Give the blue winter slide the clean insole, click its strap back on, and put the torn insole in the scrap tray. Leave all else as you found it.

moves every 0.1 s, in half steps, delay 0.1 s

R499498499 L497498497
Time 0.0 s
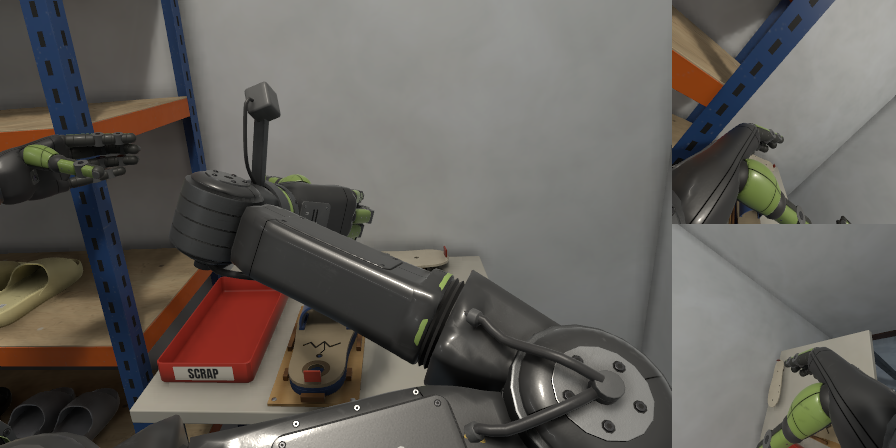C520 R489540400481512597594532514096t515488623i521606624m504606625r487607622l472604602e532554312 L424526412600509502501512401096t515512623i521394624m504394625r487393622l472396602e338588405

Rm500498500
Ri498500500m500481499r500489501l500498501
R497498497i496500500m500456485r500458494l502476507
Ri495500500m502444462r502436467l506446496
Rm502458456r503448447l507438468
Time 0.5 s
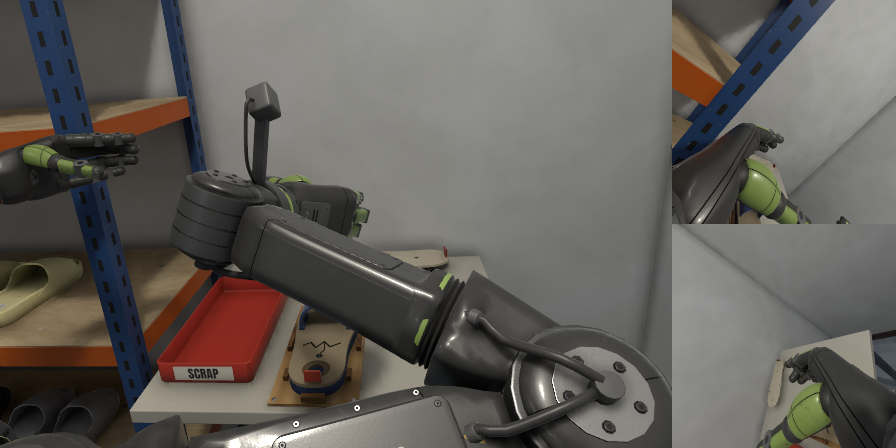C520 R490540400481512597594532514086t515488623i518605624m504573618r487578620l473590608e533554312 L424526412600509502501512401096t515512623i521394624m504394625r487393622l472396602e338588405

Ri498500500m502481468r502475456l504461454
Rl502488462
Rm500499494l500500484 L499498499
Rm500500495r500501495l501500495
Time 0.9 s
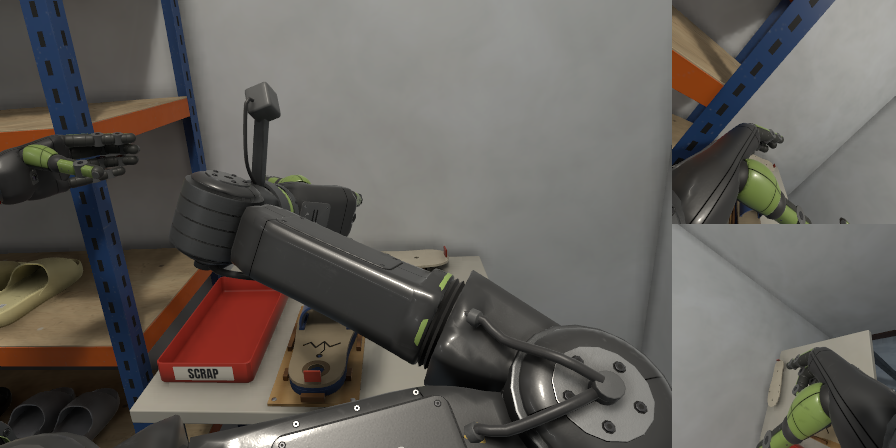C520 R489540400481512597594532514071t515488623i516605624m506543579r490539571l478539563e533554312 L424526412600509503501512401096t515512623i521394624m504394625r487393622l472396602e338588405

B499496499
B495487498
Rl500501499 B491474496
B486462494
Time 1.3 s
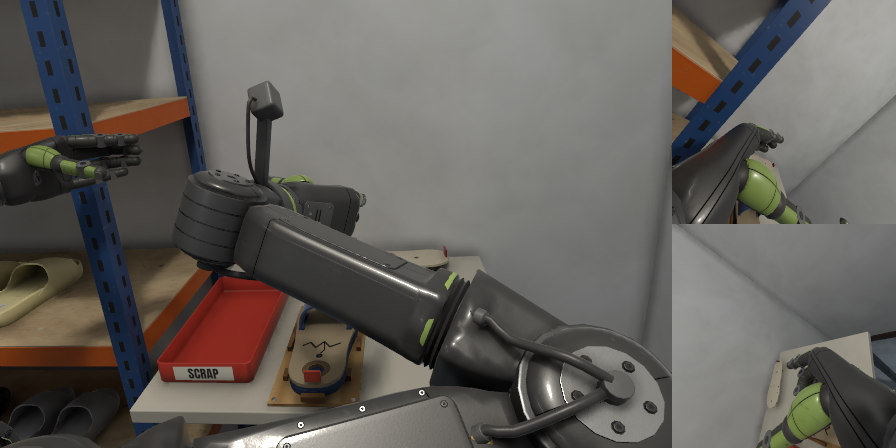C520 R491540398481513597594531514072t515488623i516605624m506544574r490540567l479538560e534554311 L426527411600508502501512401096t515512623i521394624m504394625r487393622l472396602e340588403

B483452493
B480445492
B480442492
B480442491
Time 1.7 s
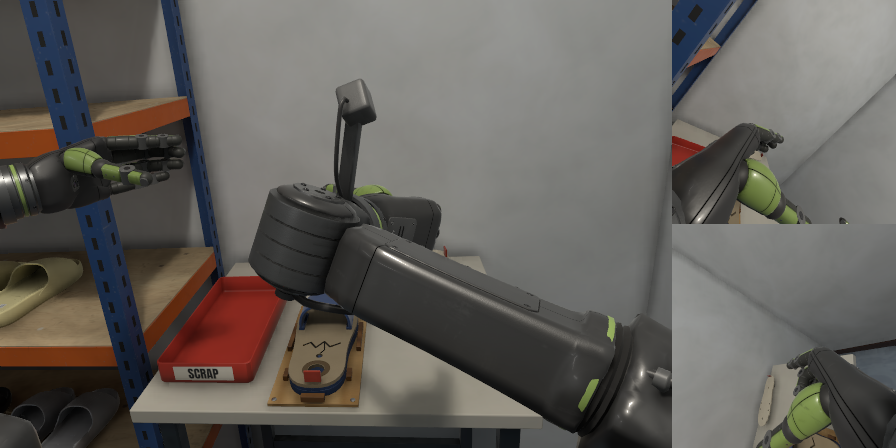C520 R513540381484512598594532512072t515488623i516605624m506544574r490540566l479539560e551554295 L448526395600509500499513401096t515512623i521394624m504394625r487393622l472396602e359588392

B481446492
B482452492
B486462494
B490472496
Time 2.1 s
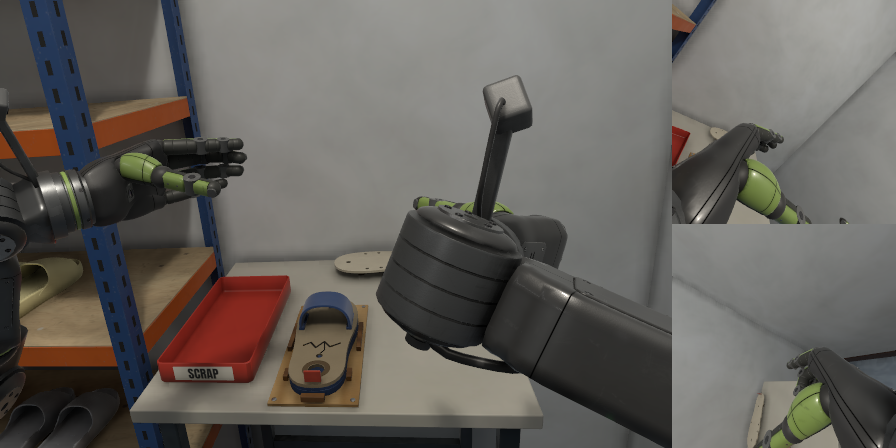C520 R534540363486512598594532510072t515488623i516605624m506544574r490540566l479539560e570554277 L470526379600509497496512401096t515512623i521394624m504394625r487393622l472396602e380588378

B495485498
hold
hold
hold
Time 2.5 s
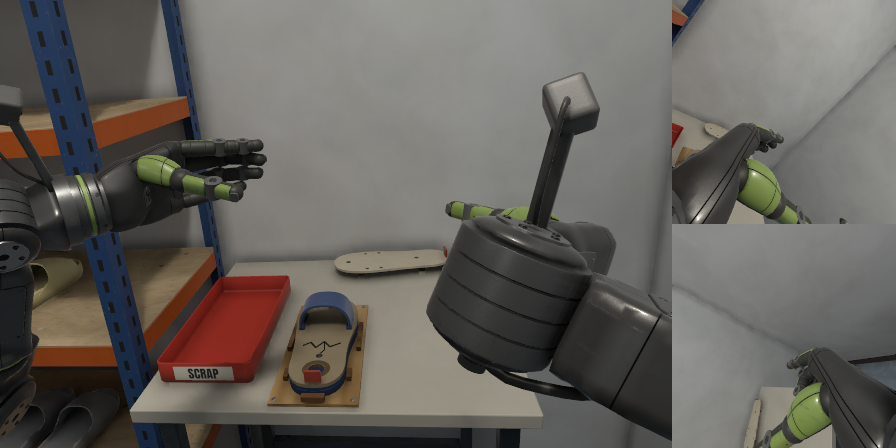C520 R538540359486512598594532509072t515488623i516605624m506544574r490540566l479539560e577554271 L474526375600509497496512401096t515512623i521394624m504394625r487393622l472396602e387589373

hold
hold
hold
hold
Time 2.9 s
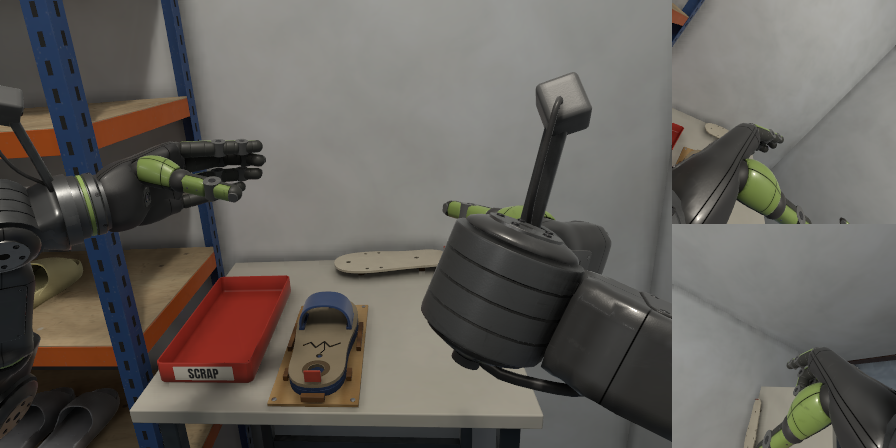C520 R538540359486512598594532509072t515488623i516605624m506544574r490540566l479539560e576554270 L474526375600509497496512401096t515512623i521394624m504394625r487393622l472396602e387588373

hold
R494498503499500499500t500501500i500499500 L496500502501500501500
R495498506497500500500t500510503i500490503m500500499r500500499l500500499 L496502504506502505500
R493500513494500500500t500504501i500496501m501500500l501500500 L497506509510504510500
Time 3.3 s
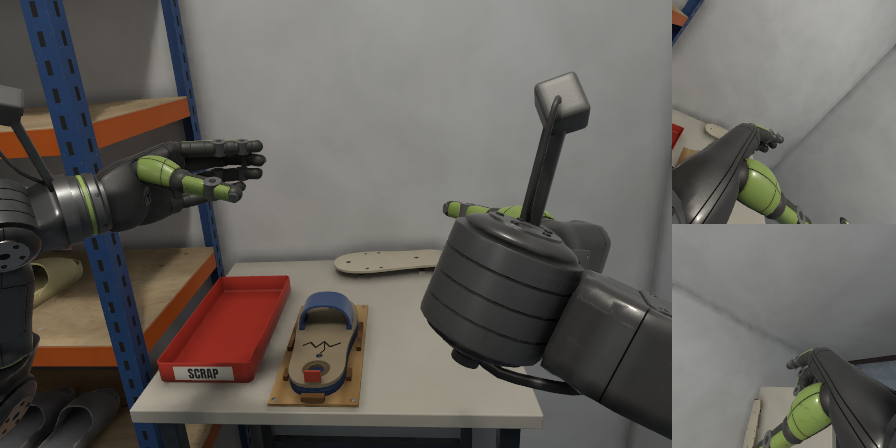C520 R538540360486513598594532509070t515489623i516604624m506544574r490540566l479539560e576554270 L474527376599510497496513401096t515512623i521394624m504394625r487393622l472396602e387588373

R489502520490498499500t500514501i499487501m500500501 L498508514515506514500
R488502527487498499500t500510500m500500501 L496512521519506518500
R485502533484500499500 L494514524523508522500
R486504536484500499500t500506499i500493499 L495516526525510523500
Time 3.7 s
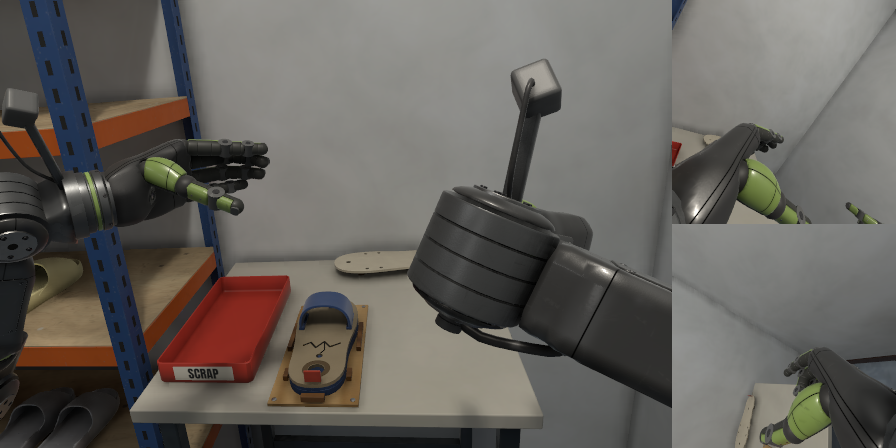C520 R536542365485521597594532507049t515503625i515590626m506543575r490540566l479539559e575553276 L474530380597522494489524404096t515512623i521394624m504394625r487393622l472396602e382587373

R486504536484498499500t500512500i501487500m500500499 L495516526525510523500
R486504536483498498500t502538494i503463493m500500497r500500498l500500498 L498516526526510525500
R486504536483500498500t500503500i500496500m500500499r500500501l500499500 L496514524526508525500
R484504537484500499500t499492500i499511500m500500501r500500501l500500501 L496516524526508525500
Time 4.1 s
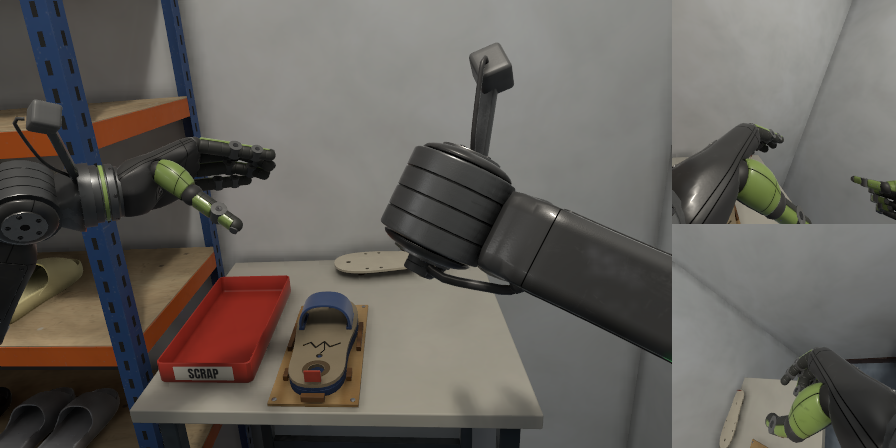C520 R534543373485533593595532504014t516526624i516565623m506544573r490540565l479539558e572550287 L473534385591540493476539411096t515512623i521394624m504394625r487393622l472396602e375584372

R486504539483498501500t499481501l500500501 L498518526526510525500
R487504537482498499500 L498516526525510526500
R486504536483498498500i500502500 L499516524525508526500
R486504536484498499500 L499516524526508525500
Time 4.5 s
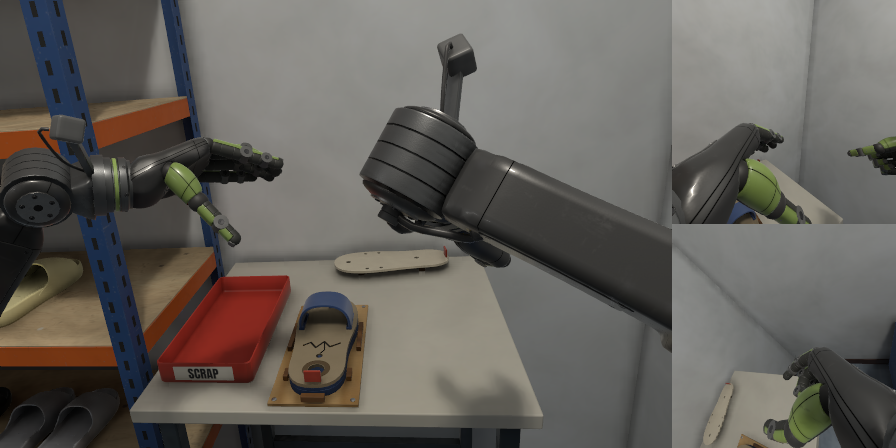C520 R531545382484545588595532501039t515510624i515584625m506544574r490540566l479539560e568548296 L472539392582558496462549422096t515512623i521394624m504394625r487393622l472396602e371579372

R486506536484500499500 L499518524526510525500
R487508534486498498500 L499518524526510525500
R484512532487494499500 L499518524526510525500
R482518527490492499500 L502522524526510525500
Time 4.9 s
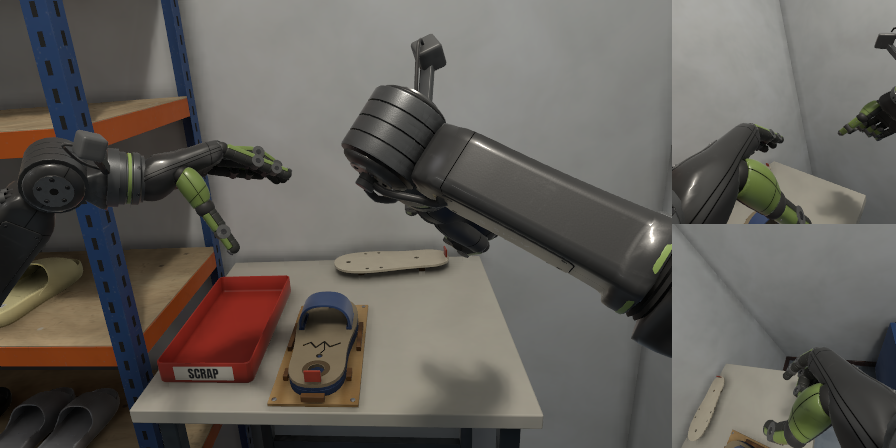C520 R528548390483555582595531499040t515509624i515584625m506544574r490540566l479539560e563545304 L472544398570572503447555435096t515512623i521394624m504394625r487393622l472396602e371575373

R481526523491490497500 L506522525526510525500
R481532518494488497500 L511526527526510525500
R479536513496486499500 L515530528526510525500
R478538512497484497500 L518532531526510525500
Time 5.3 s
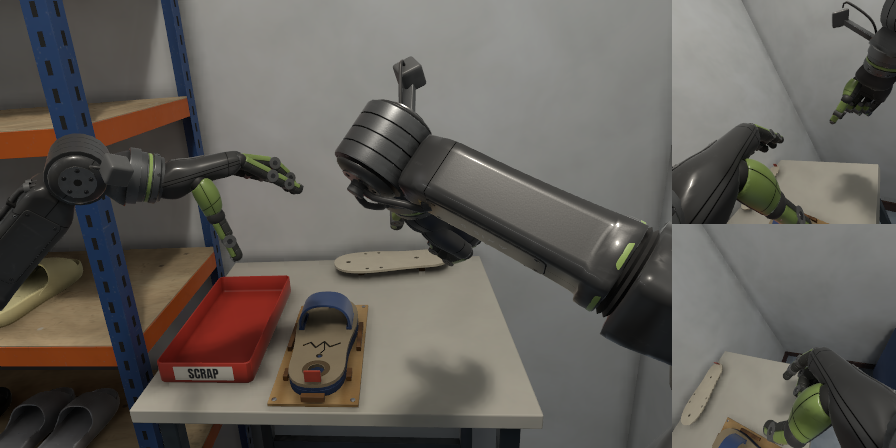C520 R523554395478560577595529505040t515509624i515584625m506544574r490540566l479539560e560547308 L473550404556582513432555451096t515512623i521394624m504394625r487393622l472396602e372573374

R476538513497482497500 L518532531526512525500
R476538513497482497500 L518534531526512525500
R476538513497484497500 L519534532526512522500
R476538513497484497500 L519534532526512522500
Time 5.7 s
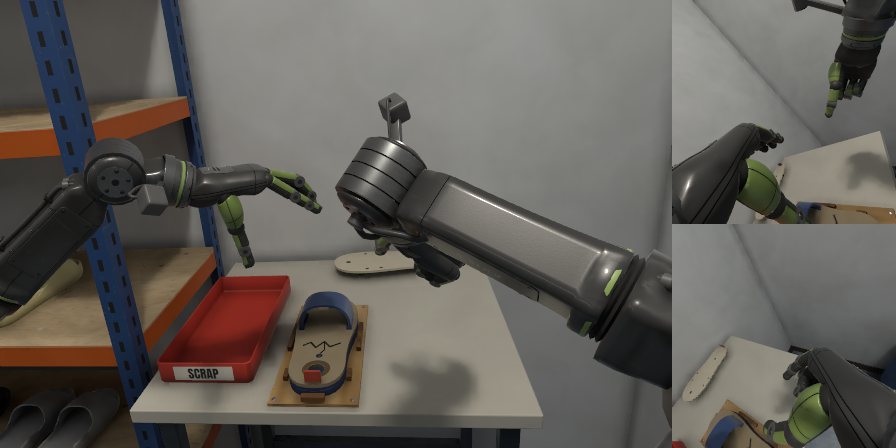C520 R518563398470563572595528516040t515509624i515584625m506544574r490540566l479539560e560551309 L477558412542587525419549467096t515512623i521394624m504394625r487393622l472396602e377571376

R476538513499484499500 L519534532526512525500
R478538512499484499500 L518534531526510525500
R478538512497484497500 L519534529525510523500
R476538513496484499500 L518536531525512523500
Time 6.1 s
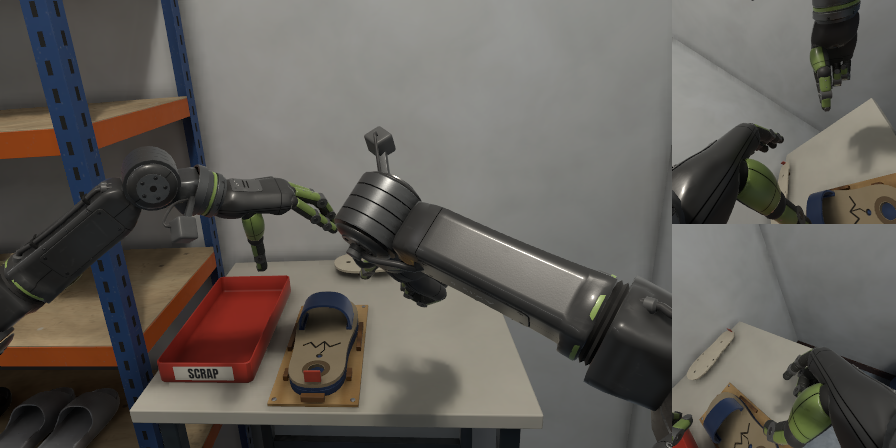C520 R513572401462564566593527527040t515509624i515584625m506544574r490540566l479539560e559555311 L480566420530587539409539483096t515512623i521394624m504394625r487393622l472396602e382570377

R475538515496484499500 L518536531528512523500
R478538515497484497500 L518536531528512523500
R476538513497484497500 L518534531525512523500
R476538513497484497500 L518534531525512523500
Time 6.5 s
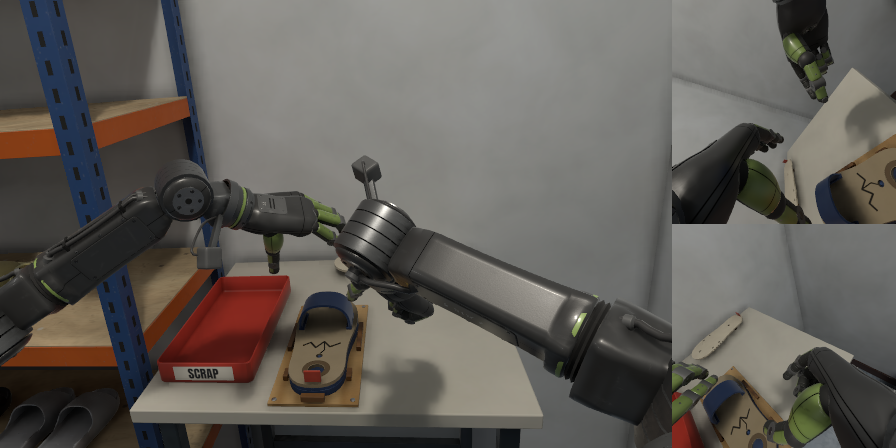C520 R508581404456567559589526537040t515509624i515584625m506544574r490540566l479539560e558559312 L484574428519583553403524498096t515512623i521394624m504394625r487393622l472396602e388570378

R476538513497484497500 L515536531525512523500
R476540513499486499500 L515540531522510521500
R475542515499488499500 L512542531520508516500
R475544518499490499500 L507544531516506512500
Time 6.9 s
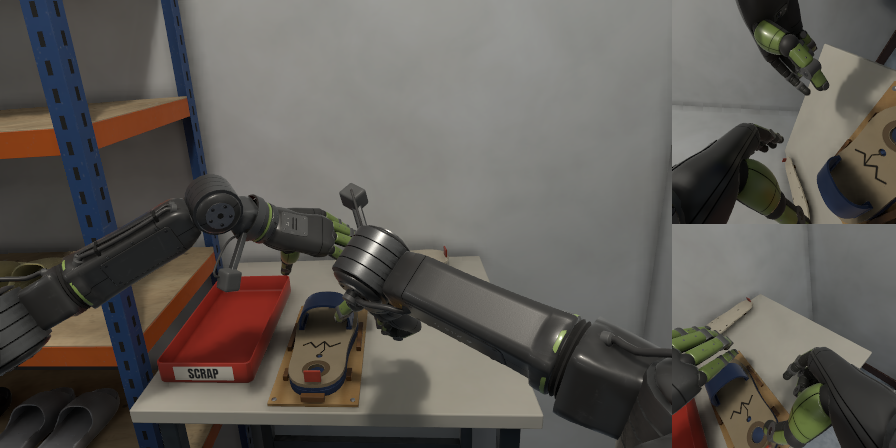C520 R502590407450569553585526546040t515509624i515584625m506544574r490540566l479539560e556563314 L487582435511575565401507509096t515512623i521394624m504394625r487393622l472396602e394569378

R472544518499492499500 L501546528510504510500
R475540515 L499540524506502505500
R481532512 L498532517503502503500
R486522509 L498522511
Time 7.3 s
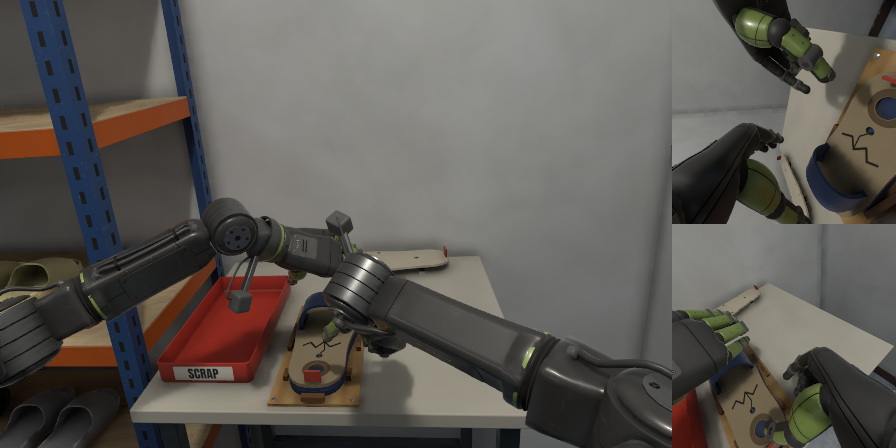C520 R497598411448570550583526550040t515509624i515584625m506544574r490540566l479539560e552568318 L488591441508571570401500512096t515512623i521394624m504394625r487393622l472396602e397572378

R492512506 L497512506
hold
R500500497 L499498499
R500498497
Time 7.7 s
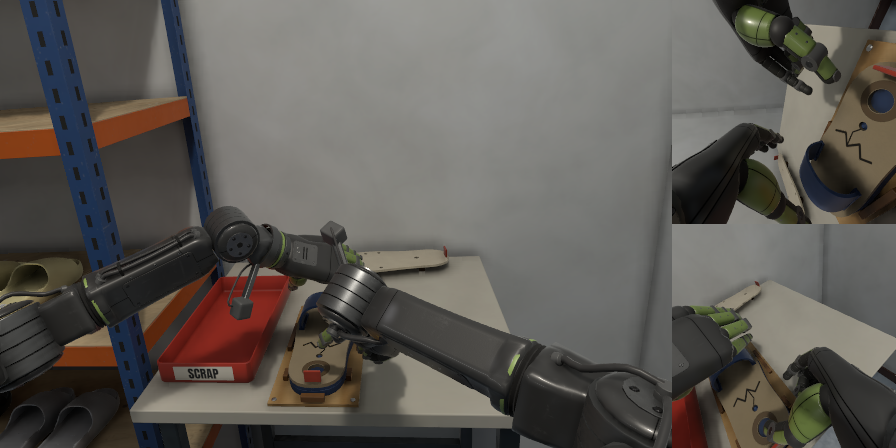C520 R495602413448570550583526550040t515509624i515584625m506544574r490540566l479539560e550570319 L488595443509571570401500512096t515512623i521394624m504394625r487393622l472396602e397574378

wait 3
R500496497 L500496497
L498494496
R500494497
R500496497
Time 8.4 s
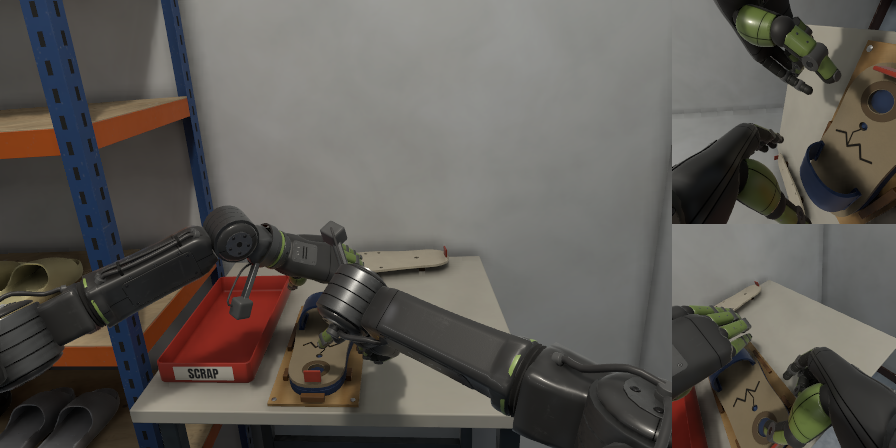C520 R495602413448570550583526550040t515509624i515584625m506544574r490540566l479539560e550570319 L487594443508571570401500512096t515512623i521394624m504394625r487393622l472396602e397574378

hold
hold
R490502505 L499504501
R479506513 L499514504
R463512528500498500500 L495528509500498500500
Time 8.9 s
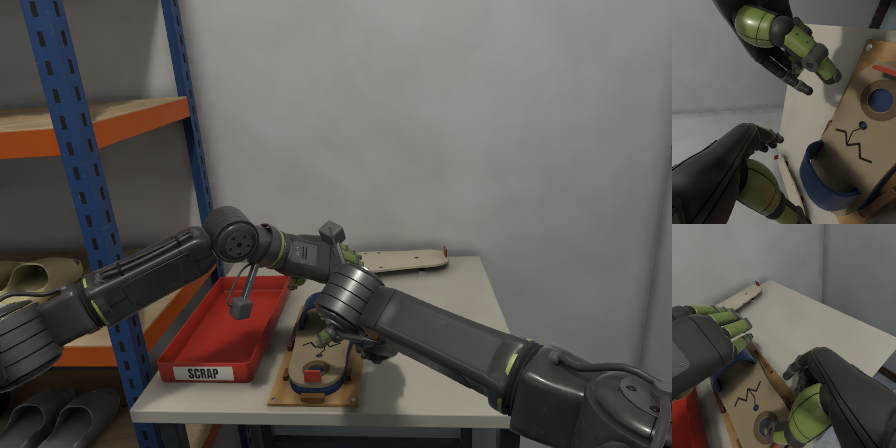C520 R494602413448570550583526550040t515509624i515584625m506544574r490540566l479539560e550570320 L487595444509571570401500512096t515512623i521394624m504394625r487393622l472396602e397574378

R452518537 L493538513
R450522538 L495544514
R459520532 L498540511e506512497
R471518522 L500536506
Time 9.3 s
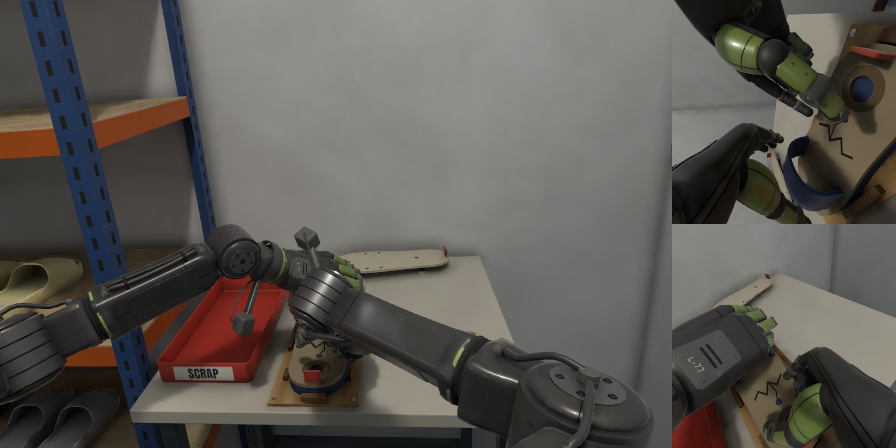C520 R485607421448570549582526550040t515509624i515584625m506544574r490540566l479539560e541571326 L486604447508571570401500511096t515512623i521394624m504394625r487393622l472396602e398577377

R482516513 L500528503t500496501i500505501m500505500r500505500l500503502
R492512506 L500522500
R497508503 L500514500i500507501m500505500r500505500l500503502
R499508499500498500500 L501506499500498500500t500493500i500506500m500505500r500505500l500504502
